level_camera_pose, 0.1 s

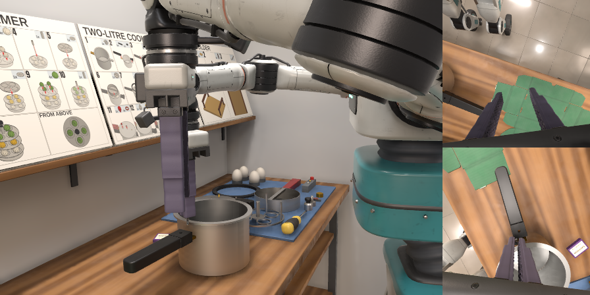R -76 254 763, 1 100 0, -53 1 85, 8. L -61 143 491, 0 100 0, 0 0 -100, 55. Base. Camera 412, 0 16 99, 100 3 0
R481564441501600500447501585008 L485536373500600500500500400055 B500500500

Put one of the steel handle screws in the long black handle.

R481565441501600500447500585000
